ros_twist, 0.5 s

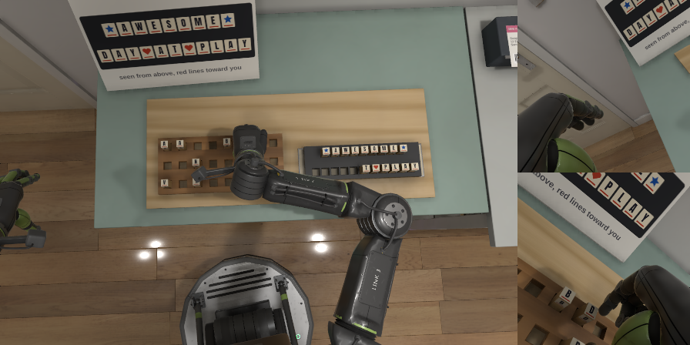R 541 -127 91, -1 0 -100, 99 -16 0, 19, tips 15 23 124, 15 71 126, 6 43 74, -10 40 66, -21 39 59. L 481 313 244, 0 0 -100, -100 0 0, 96, tips 15 12 123, 21 -106 124, 4 -106 125, -13 -107 122, -28 -104 102. Base. Camera 329 -125 1060, 15 -3 -99, -20 -98 -1

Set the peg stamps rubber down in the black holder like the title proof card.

right_twist: {linear: {x: 0.075, y: 0.212, z: 0.000}, angular: {x: 0.00, y: 0.00, z: 0.00}}
right_gripper: {position: 0.019}
right_thumb: {thumb_x: 0.000, thumb_y: 0.000, thumb_z: 0.000}
right_index: {index_x: 0.000, index_y: 0.000, index_z: 0.000}
right_middle: {middle_x: 0.000, middle_y: 0.000, middle_z: 0.000}
right_ring: {ring_x: 0.000, ring_y: 0.000, ring_z: 0.000}
right_little: {little_x: 0.000, little_y: 0.000, little_z: 0.000}
left_twist: {linear: {x: 0.000, y: 0.001, z: 0.000}, angular: {x: 0.00, y: 0.00, z: 0.00}}
left_gripper: {position: 0.096}
left_thumb: {thumb_x: 0.000, thumb_y: 0.000, thumb_z: 0.000}
left_index: {index_x: 0.000, index_y: 0.000, index_z: 0.000}
left_middle: {middle_x: 0.000, middle_y: 0.000, middle_z: 0.000}
left_ring: {ring_x: 0.000, ring_y: 0.000, ring_z: 0.000}
left_little: {little_x: 0.000, little_y: 0.000, little_z: 0.000}
cmd_vel: {linear: {x: 0.000, y: 0.000}, angular: {z: 0.000}}
